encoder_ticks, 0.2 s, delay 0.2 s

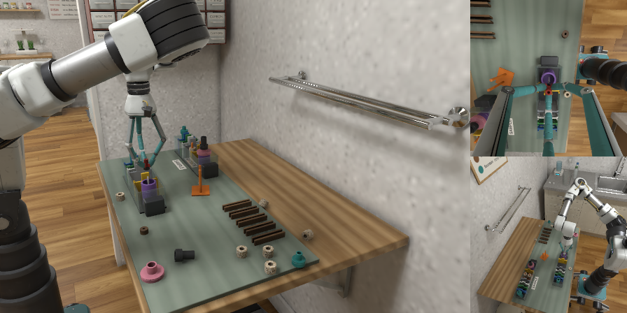R joints 124 28 -110 120 -71 74 113, 372 -16 931, 0 -1 -100, -88 48 0, 9, tips 0 -11 199, 9 6 199, -10 5 200. Torso joints 270. Base. Camera 186 -972 1332, 41 83 -38, 90 -44 0
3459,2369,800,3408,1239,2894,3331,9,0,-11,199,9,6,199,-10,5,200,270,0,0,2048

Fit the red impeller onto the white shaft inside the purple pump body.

3454,2347,789,3399,1235,2871,3355,0,0,-4,197,0,2,195,0,-1,196,269,0,0,2048
